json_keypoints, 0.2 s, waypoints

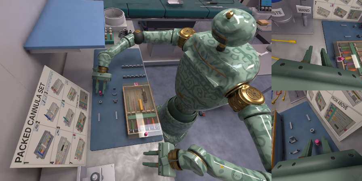R 689 -156 44, 35 69 -64, 89 -45 0, 30. L 580 294 121, 61 -33 -72, -47 -88 1, 28. Base. Camera 698 327 727, -27 -51 -82, -93 36 9
{"right": {"points": [647.0, -238.2, 121.1, 666.6, -144.6, 44.4, 710.9, -167.2, 44.2]}, "left": {"points": [506.6, 333.6, 206.8, 568.9, 272.4, 121.0, 591.5, 315.2, 120.6]}, "base": [0.0, 0.0, 0.000]}

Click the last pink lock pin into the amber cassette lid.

{"right": {"points": [647.3, -238.4, 120.8, 666.9, -144.8, 44.1, 711.2, -167.4, 43.9]}, "left": {"points": [506.4, 332.5, 206.3, 568.7, 271.4, 120.4, 591.3, 314.2, 120.0]}}
